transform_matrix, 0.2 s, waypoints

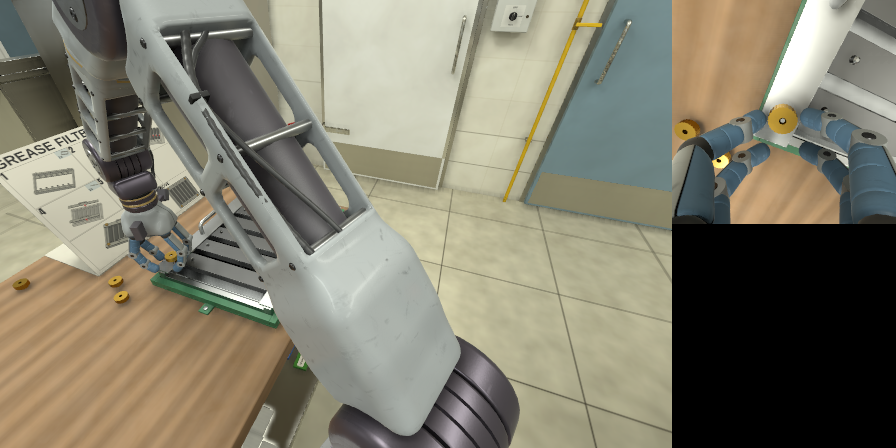R 874 21 56, 0 1 -100, -69 -73 0, 30, tips 18 -23 146, 18 23 147, -18 22 147, -18 -22 146. Base. Camera 277 126 535, 53 -58 -62, -74 -67 0
matrix: 0.727 -0.687 0.000 0.874 -0.687 -0.727 0.006 0.021 -0.004 -0.004 -1.000 0.056; gripper: 0.030; thumb: 0.018 -0.023 0.146; index: 0.018 0.023 0.147; middle: -0.018 0.022 0.147; ring: -0.018 -0.022 0.146
base: 0.000 0.000 0.000

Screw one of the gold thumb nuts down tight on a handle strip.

matrix: 0.980 -0.197 0.000 0.870 -0.197 -0.980 0.008 0.013 -0.002 -0.008 -1.000 0.056; gripper: 0.031; index: 0.018 0.024 0.146; middle: -0.018 0.023 0.146
